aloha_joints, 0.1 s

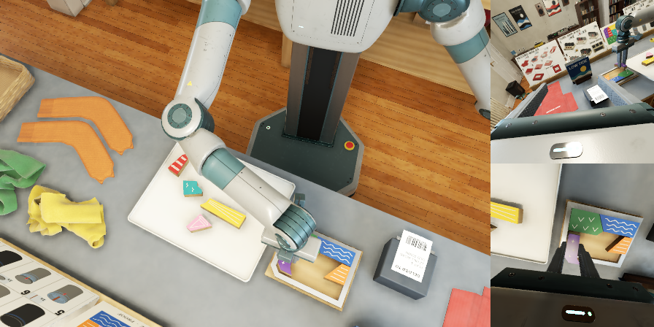R joints 74 6 -81 71 -107 91 -109, 663 37 72, -1 0 -100, 12 99 0, 30. L joints -1 37 59 135 86 -89 157, 453 484 341, 88 -35 -33, -42 -89 -19, 128. Torso joints 795. Base. Camera 905 39 1115, -40 -16 -90, -27 96 -4
[-0.020, 0.653, 1.026, 2.351, 1.500, -1.553, 2.745, 1.00, 1.290, 0.108, -1.419, 1.246, -1.869, 1.592, -1.908, 0.23, 0.795, 0.000, 0.000, 0.000]

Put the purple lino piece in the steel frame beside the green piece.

[-0.020, 0.653, 1.026, 2.351, 1.500, -1.553, 2.745, 1.00, 1.285, 0.110, -1.424, 1.250, -1.878, 1.582, -1.914, 0.17, 0.795, 0.000, 0.000, 0.000]
